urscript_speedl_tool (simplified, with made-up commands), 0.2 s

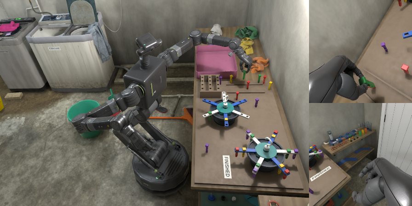R -134 1082 884, 62 76 20, 31 -1 -95, 23, tips 14 20 124, 15 74 125, 7 43 74, -10 41 66, -21 40 60. L 537 1153 1569, 1 100 0, -79 0 61, 6, tips 15 -31 124, 16 -60 126, 6 -45 64, -10 -41 57, -22 -41 52. Base. Camera 1352, -8 66 75, 99 12 0

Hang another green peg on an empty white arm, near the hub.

right: speedl(in_tool([0.000, 0.000, 0.000, 0.00, 0.00, 0.00]), a=5)
right: rq_move(192)
right: set_thumb([0.000, 0.000, 0.000])
right: set_index([0.000, 0.000, 0.000])
right: set_middle([0.000, 0.000, 0.000])
right: set_ring([0.000, 0.000, 0.000])
right: set_little([0.000, 0.000, 0.000])
left: speedl(in_tool([0.221, 0.043, -0.029, 0.02, 0.02, -0.48]), a=5)
left: rq_move(255)
left: set_thumb([0.000, 0.000, 0.000])
left: set_index([0.000, 0.000, 0.000])
left: set_middle([0.000, 0.000, 0.000])
left: set_ring([0.000, 0.000, 0.000])
left: set_little([-0.001, -0.004, -0.006])
set_base([0.000, 0.000, 0.00])
